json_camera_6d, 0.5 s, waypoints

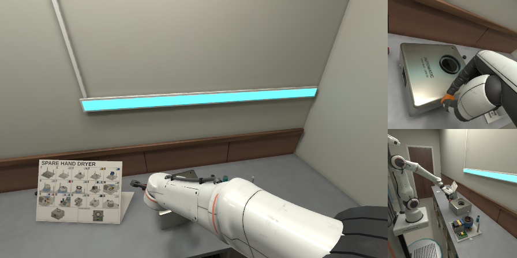R -81 322 690, -11 85 52, 41 -44 80, 1, tips 21 50 176, 23 80 178, 9 64 89, -15 61 79, -31 59 72. Base. Camera 776, 0 -89 -47
{"arm": {"position": [-0.081, 0.322, 0.690], "rotation": [-0.904, -0.305, 0.300, 0.413, -0.436, 0.800], "gripper": 0.001, "thumb": [0.021, 0.050, 0.176], "index": [0.023, 0.080, 0.178], "middle": [0.009, 0.064, 0.089], "ring": [-0.015, 0.061, 0.079], "little": [-0.031, 0.059, 0.072]}, "base": [0.000, 0.000, 0.000]}

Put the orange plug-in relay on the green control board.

{"arm": {"position": [0.117, 0.305, 0.725], "rotation": [-0.976, -0.192, 0.104, 0.185, -0.475, 0.861], "gripper": 0.000, "thumb": [0.023, 0.068, 0.170], "index": [0.026, 0.063, 0.171], "middle": [0.009, 0.064, 0.089], "ring": [-0.015, 0.062, 0.079], "little": [-0.030, 0.059, 0.072]}, "base": [0.000, 0.000, 0.000]}
